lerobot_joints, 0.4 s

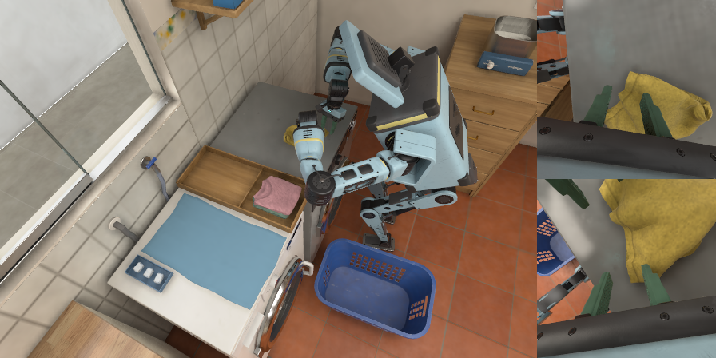R joints 136 20 -93 123 -89 73 42, 384 15 900, 12 23 -97, 88 -47 0, 43. L joints 129 44 -88 120 103 -80 -23, 432 122 902, -4 -24 -97, 99 -14 -1, 42. Torso joints 322. Base. Camera 244 1070 2023, 24 -53 -82, -95 -28 -10
{"right_j1.pos": 135.8, "right_j2.pos": 20.4, "right_j3.pos": -93.4, "right_j4.pos": 123.1, "right_j5.pos": -89.0, "right_j6.pos": 72.7, "right_j7.pos": 41.8, "right_grip.pos": 39, "left_j1.pos": 128.6, "left_j2.pos": 44.2, "left_j3.pos": -87.7, "left_j4.pos": 119.7, "left_j5.pos": 102.6, "left_j6.pos": -80.3, "left_j7.pos": -22.5, "left_grip.pos": 38, "t1.pos": 321.6, "forward.pos": 0.0, "left.pos": 0.0, "turn_left.pos": 0.0}

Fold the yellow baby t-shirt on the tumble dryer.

{"right_j1.pos": 135.4, "right_j2.pos": 20.5, "right_j3.pos": -93.8, "right_j4.pos": 123.3, "right_j5.pos": -89.7, "right_j6.pos": 72.4, "right_j7.pos": 42.0, "right_grip.pos": 39, "left_j1.pos": 128.1, "left_j2.pos": 44.2, "left_j3.pos": -87.9, "left_j4.pos": 119.8, "left_j5.pos": 102.0, "left_j6.pos": -80.0, "left_j7.pos": -22.5, "left_grip.pos": 38, "t1.pos": 321.6, "forward.pos": -0.1, "left.pos": -0.1, "turn_left.pos": 0.0}
